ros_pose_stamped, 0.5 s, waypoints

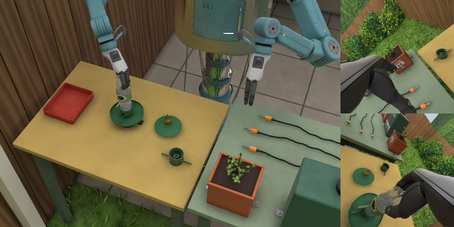R 441 -304 987, 0 0 -100, 73 68 0, 43, tips 15 16 124, 21 75 125, 4 74 125. L 438 182 1063, 0 0 -100, -100 0 0, 96, tips 15 12 123, 21 -106 124, 4 -106 125. Base. Camera 1487 203 2137, -62 -19 -76, -27 96 -2
right_pose: {position: {x: 0.4412, y: -0.3035, z: 0.9869}, orientation: {x: 0.397, y: 0.918, z: 0.001, w: 0.002}}
right_gripper: {position: 0.0435}
right_thumb: {thumb_x: 0.0152, thumb_y: 0.0161, thumb_z: 0.1244}
right_index: {index_x: 0.0208, index_y: 0.0751, index_z: 0.1251}
right_middle: {middle_x: 0.0040, middle_y: 0.0742, middle_z: 0.1253}
left_pose: {position: {x: 0.4383, y: 0.1816, z: 1.0625}, orientation: {x: 0.707, y: -0.707, z: 0.000, w: 0.000}}
left_gripper: {position: 0.0960}
left_thumb: {thumb_x: 0.0152, thumb_y: 0.0120, thumb_z: 0.1231}
left_index: {index_x: 0.0212, index_y: -0.1057, index_z: 0.1242}
left_middle: {middle_x: 0.0041, middle_y: -0.1062, middle_z: 0.1253}
base: {forward: 0.0000, left: 0.0000, turn_left: 0.000}

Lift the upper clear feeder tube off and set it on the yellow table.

right_pose: {position: {x: 0.4419, y: -0.3035, z: 1.0633}, orientation: {x: 0.397, y: 0.918, z: 0.001, w: 0.002}}
right_gripper: {position: 0.0286}
right_thumb: {thumb_x: 0.0161, thumb_y: 0.0295, thumb_z: 0.1226}
right_index: {index_x: 0.0206, index_y: 0.0667, index_z: 0.1240}
right_middle: {middle_x: 0.0042, middle_y: 0.0696, middle_z: 0.1244}
base: {forward: 0.0000, left: 0.0001, turn_left: 0.000}
